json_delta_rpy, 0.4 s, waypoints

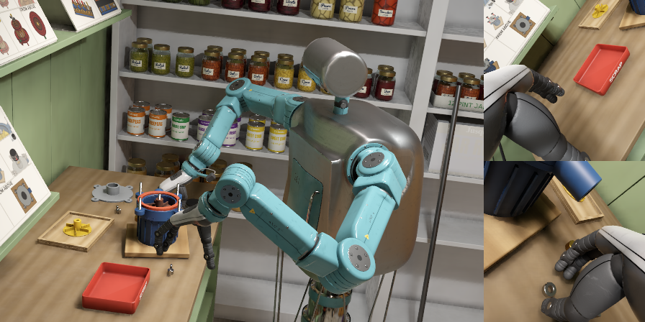R 414 -339 888, 0 0 -100, 100 -6 0, 38, tips 15 19 124, 24 73 125, 7 72 125. L 529 291 1089, 0 0 -100, -71 71 0, 96, tips 15 12 123, 21 -106 124, 4 -106 125. Base. Camera 861 1459 1760, -33 -88 -35, -94 31 9

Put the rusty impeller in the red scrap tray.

{"right": {"position": {"x": 14.1, "y": 31.5, "z": 131.0}, "rotation": {"roll": -0.1, "pitch": -0.1, "yaw": 4.7}, "grip": 0.43, "thumb": {"thumb_x": 0.0, "thumb_y": -1.1, "thumb_z": 0.0}, "index": {"index_x": 0.0, "index_y": 1.6, "index_z": 0.0}, "middle": {"middle_x": 0.0, "middle_y": 2.5, "middle_z": 0.0}}, "left": {"position": {"x": -0.4, "y": 0.1, "z": 0.4}}, "base": {"forward": -0.1, "left": -0.1, "turn_left": 0.0}}
